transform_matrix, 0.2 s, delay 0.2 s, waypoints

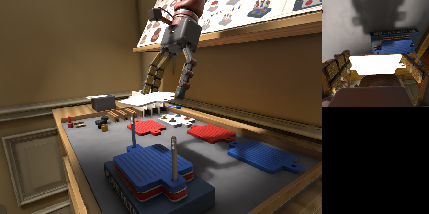R 533 110 175, -42 -14 -90, 16 -98 8, 119. Camera 350 -313 252, 38 90 -23, 92 -39 -4
matrix: 0.893 0.157 -0.421 0.533 0.105 -0.984 -0.144 0.110 -0.437 0.084 -0.896 0.175; gripper: 0.119

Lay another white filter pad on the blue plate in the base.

matrix: 0.857 0.160 -0.490 0.529 0.134 -0.987 -0.087 0.024 -0.497 0.009 -0.868 0.171; gripper: 0.115
